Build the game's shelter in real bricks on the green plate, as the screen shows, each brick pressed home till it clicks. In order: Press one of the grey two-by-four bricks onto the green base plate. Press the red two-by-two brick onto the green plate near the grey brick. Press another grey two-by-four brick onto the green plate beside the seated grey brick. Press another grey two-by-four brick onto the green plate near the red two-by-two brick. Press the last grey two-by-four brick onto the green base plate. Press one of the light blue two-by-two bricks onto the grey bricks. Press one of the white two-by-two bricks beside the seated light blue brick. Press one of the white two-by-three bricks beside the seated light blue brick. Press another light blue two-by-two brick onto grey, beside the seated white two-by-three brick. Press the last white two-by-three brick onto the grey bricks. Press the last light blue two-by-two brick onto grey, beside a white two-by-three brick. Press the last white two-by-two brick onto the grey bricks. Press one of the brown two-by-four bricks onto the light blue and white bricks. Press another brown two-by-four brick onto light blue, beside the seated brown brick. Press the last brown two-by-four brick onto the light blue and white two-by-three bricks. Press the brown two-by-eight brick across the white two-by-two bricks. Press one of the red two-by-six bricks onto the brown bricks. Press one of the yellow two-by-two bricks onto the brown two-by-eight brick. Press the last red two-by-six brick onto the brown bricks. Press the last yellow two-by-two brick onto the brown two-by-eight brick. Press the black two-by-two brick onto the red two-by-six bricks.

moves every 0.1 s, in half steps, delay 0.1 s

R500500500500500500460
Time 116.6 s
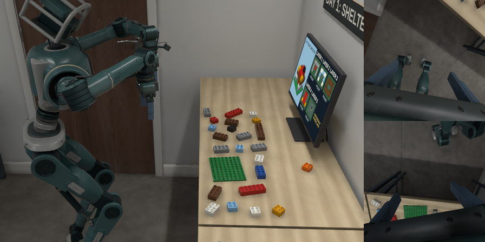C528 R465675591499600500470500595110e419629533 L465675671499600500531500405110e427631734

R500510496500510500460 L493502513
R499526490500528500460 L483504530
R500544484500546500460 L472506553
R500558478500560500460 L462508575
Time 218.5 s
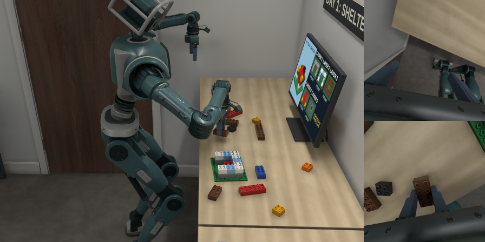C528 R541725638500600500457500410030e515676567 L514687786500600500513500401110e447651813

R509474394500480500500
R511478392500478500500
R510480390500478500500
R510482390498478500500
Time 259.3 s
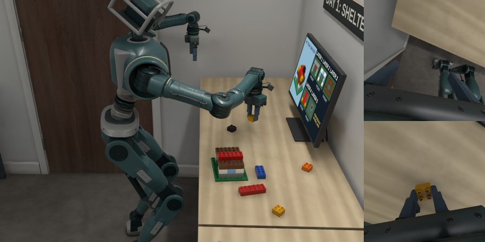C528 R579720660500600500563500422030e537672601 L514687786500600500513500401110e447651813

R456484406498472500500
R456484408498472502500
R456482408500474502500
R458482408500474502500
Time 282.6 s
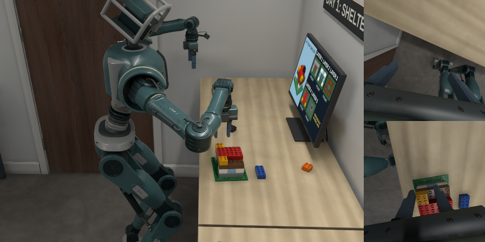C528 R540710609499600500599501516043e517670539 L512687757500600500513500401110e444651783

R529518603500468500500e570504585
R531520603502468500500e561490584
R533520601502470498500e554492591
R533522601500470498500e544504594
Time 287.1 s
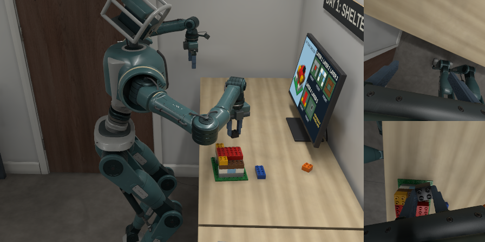C528 R551708603500600501595499531030e518664538 L512687757500600500513500401110e444651783

R489486399498528500500
R490494409500526500500
R493510434500522502500
R498520460500518500500
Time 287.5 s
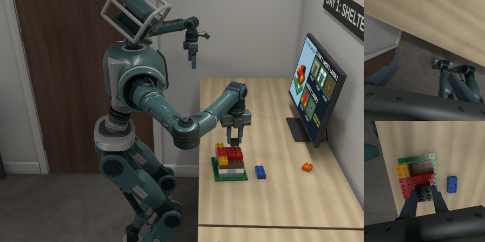C528 R548705582500600500599500511030e502660525 L512687757500600500513500401110e444651783

R500516482498510500500
hold
hold
hold
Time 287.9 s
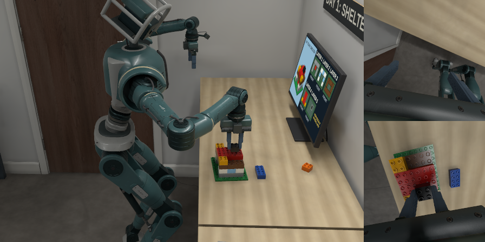C528 R548708579500600500600500505030e498660523 L512687757500600500513500401110e444651783

R502508500
R502516500
R502520500
R500516500
R500516500
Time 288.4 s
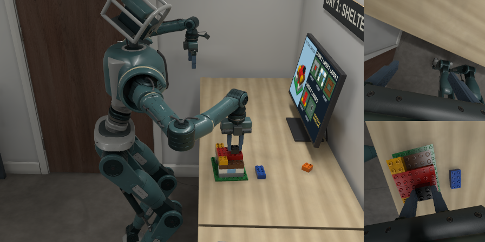C528 R549711579500600500600500505030e498660523 L512687757500600500513500401110e444651783

R500516500
R500522500
R500524500
R500524500
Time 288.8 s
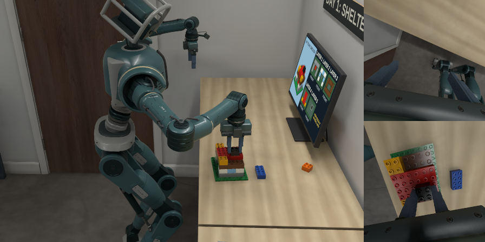C528 R549713579500600500600500505030e498661523 L512687757500600500513500401110e444651783

hold
hold
R500516500
R500508500
R500504500
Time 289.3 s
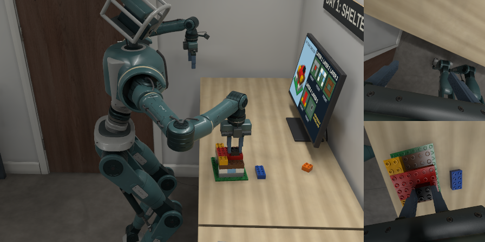C528 R549713579500600500600500505030e498661523 L512687757500600500513500401110e444651783

R500500500500500502510
R500500500500500500508
hold
hold
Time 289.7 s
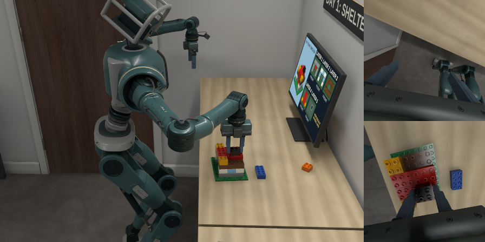C528 R549713579500600500600500505038e498661523 L512687757500600500513500401110e444651783

R500496500
R498472498
R495448492
R481444470
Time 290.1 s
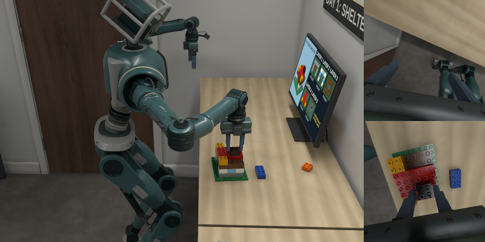C528 R548707578500600500600500505038e497659523 L512687757500600500513500401110e444651783

R466454443500500500540
R458466428500500500540
R456476424500500502540
R453480423500500502540
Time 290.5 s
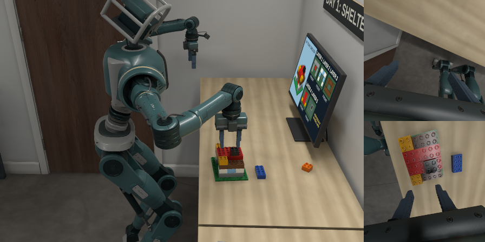C528 R541699566500600500600500505053e487655518 L512687757500600500513500401110e444651783

R453480423500500500540
R456480428500500500540
R461484438500500500534
R473488453e450492499
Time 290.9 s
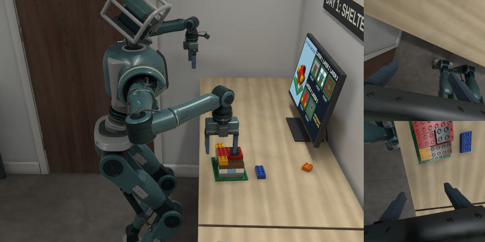C528 R532695550500600500600500505089e468648514 L512687757500600500513500401110e444651783

R480492468
R490496483
hold
hold
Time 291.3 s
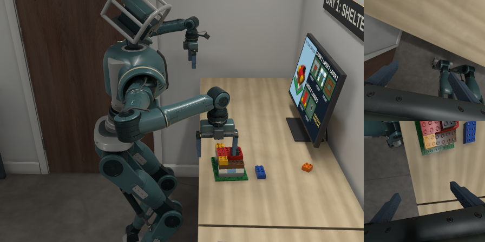C528 R528693544500600500600500505110e459647514 L512687757500600500513500401110e445651783

hold
hold
hold
hold
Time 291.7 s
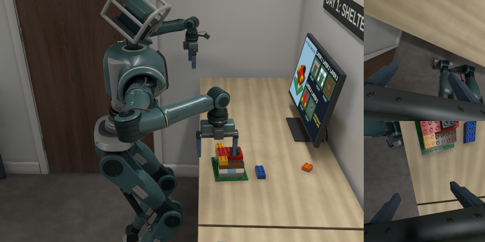C528 R528694544500600500600500505110e459647514 L512687757500600500513500401110e445651783

hold
hold
hold
hold
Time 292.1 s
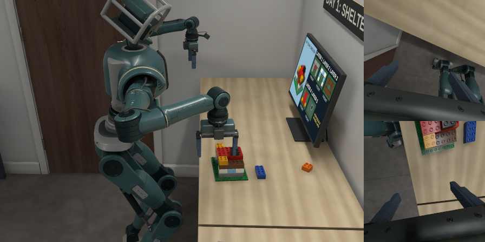C528 R528694544500600500600500505110e459647514 L512687757500600500513500401110e445651783

done
